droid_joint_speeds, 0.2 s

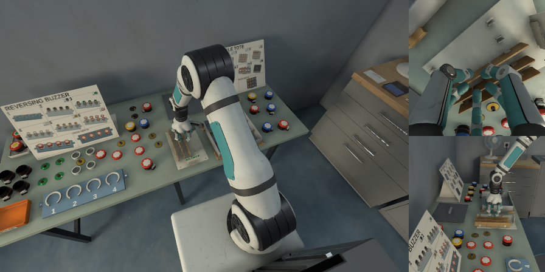R joints -8 47 99 0 34 -85, 598 75 864, 0 0 -100, -5 100 0, 32, tips 0 -23 146, 23 -7 147, 14 20 147, -14 19 147, -23 -7 146. Torso joints 752. Base. Camera 12 164 1687, 54 -19 -82, -33 -95 0

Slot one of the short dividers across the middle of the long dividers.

[0.00, 0.01, -0.03, -0.03, 0.04, 0.00, 0.80, 0.000, 0.000, 0.000, 0.000, 0.000, 0.000, 0.000, 0.000, 0.000, 0.000, 0.000, 0.000, 0.000, 0.000, 0.000, 0.000, 0.000, 0.000, 0.00]
